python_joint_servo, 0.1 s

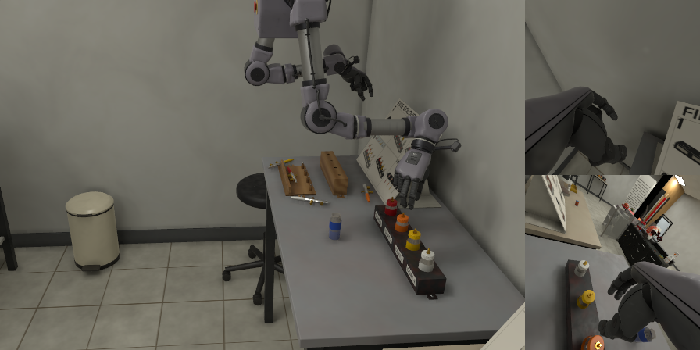R joints 0 15 89 -14 -113 126, 324 -466 171, 0 0 -100, -66 -75 0, 44, tips 15 17 124, 23 76 125, 5 77 126, -11 40 66, -27 37 59. L joints -23 1 124 -14 -58 63, 388 300 253, 36 -30 -88, -64 -77 0, 28, tips 15 -17 125, 23 -76 126, 5 -43 74, -11 -40 66, -27 -38 59. Torso joints 718. Base. Camera -207 -1700 826, 8 91 -42, 100 -8 1
right.servo_j([0.007, 0.266, 1.551, -0.241, -1.967, 2.192])
right.gripper.move(0.044)
right.move_thumb(0.015, 0.017, 0.124)
right.move_index(0.023, 0.076, 0.125)
right.move_middle(0.005, 0.077, 0.126)
right.move_ring(-0.011, 0.040, 0.066)
right.move_little(-0.027, 0.037, 0.059)
left.servo_j([-0.399, 0.023, 2.165, -0.249, -1.021, 1.103])
left.gripper.move(0.028)
left.move_thumb(0.015, -0.017, 0.125)
left.move_index(0.023, -0.076, 0.126)
left.move_middle(0.005, -0.043, 0.074)
left.move_ring(-0.011, -0.040, 0.066)
left.move_little(-0.027, -0.038, 0.059)
torso.move(0.718)
base.move(0.000, 0.000, 0.000)

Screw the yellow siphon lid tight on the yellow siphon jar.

right.servo_j([0.008, 0.263, 1.552, -0.242, -1.967, 2.191])
right.gripper.move(0.045)
right.move_index(0.023, 0.077, 0.125)
left.servo_j([-0.399, 0.029, 2.165, -0.248, -1.021, 1.107])
left.move_middle(0.005, -0.043, 0.073)
left.move_ring(-0.011, -0.041, 0.066)
base.move(-0.001, -0.048, -0.003)
